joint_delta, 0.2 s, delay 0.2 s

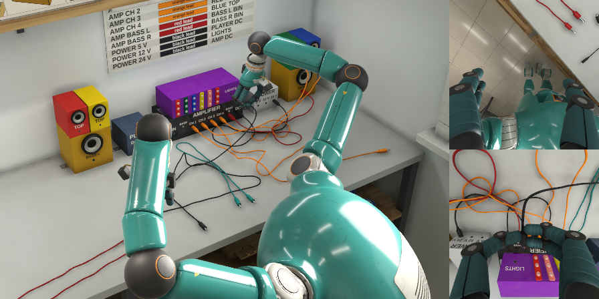R joints 88 135 -56 95 116 -87 -66, 364 -597 127, 15 -7 -99, 53 85 1, 4, tips 0 -12 129, 12 8 129, -12 10 131. L joints 157 74 -73 105 -47 113 -14, 372 167 258, 0 0 -100, 0 -100 0, 126, tips 0 75 145, 12 -74 147, -12 -74 147. Torso joints 324. Base. Camera -79 1242 1231, 22 -80 -56, -96 -28 2

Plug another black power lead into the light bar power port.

R462419507384456507517496t500513491i500492495m500487493 L500501500501501500500500
